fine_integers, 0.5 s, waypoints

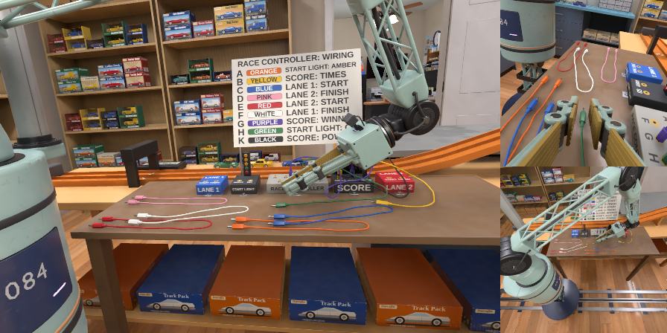R 492 420 61, -87 -14 -47, -16 99 0, 20. Base. Camera 514 -308 303, -17 95 -25, 99 16 -7
49151,41963,6086,1707,-20582,975,2042,0,0,0

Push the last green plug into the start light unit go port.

47690,41922,2673,1712,-20540,1003,1984,-8,-1,0
